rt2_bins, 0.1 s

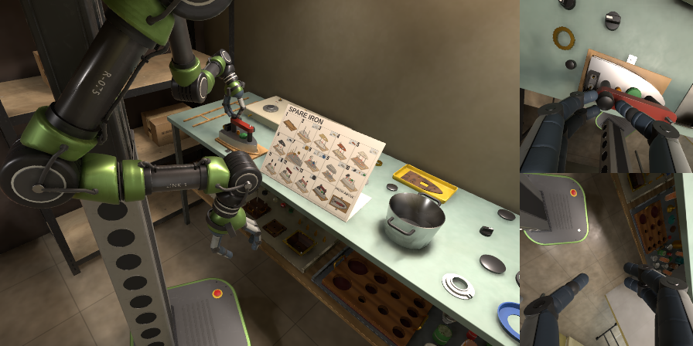R 161 -216 152, 31 1 -95, 95 4 31, 49, tips 0 -34 146, 12 32 147, -12 32 147. L 343 551 150, 1 0 -100, 62 -78 0, 22, tips 0 21 144, 12 -21 147, -12 -16 146. Base. Camera 13 -731 775, 28 76 -59, 95 -31 4

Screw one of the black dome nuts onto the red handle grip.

0 128 128 128 128 128 128 155 128 128 128 128 128 128 128 128 128 128 128 133 129 128 147 186 128 127 129 128 129 129 128 126 128 128 128 128
